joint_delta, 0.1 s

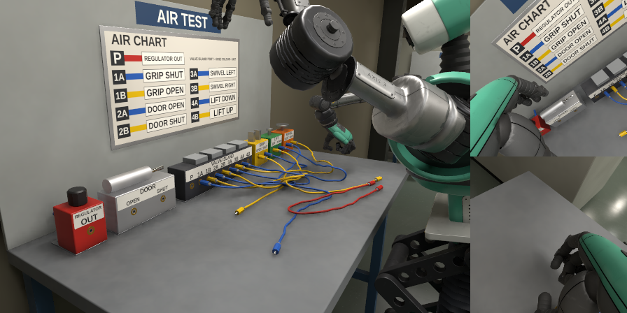R joints 110 60 -105 111 -89 115 37, 422 -331 74, 27 -26 -93, -92 -35 -17, 20, tips 16 23 106, 17 72 107, 6 44 74, -10 40 66, -22 39 60. L joints 133 46 -61 85 84 -115 37, 470 239 488, 0 0 -100, -100 0 0, 96, tips 15 12 123, 21 -106 124, 4 -106 125, -13 -107 122, -28 -104 102. Torso joints 197. Base. Camera 35 917 404, 54 -80 -27, -83 -56 0

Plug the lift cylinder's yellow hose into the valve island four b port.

R533497459507578494606501t500501501i500501500m500500500r500500500l500500500 L505497501496500496499500 T497 B500500500
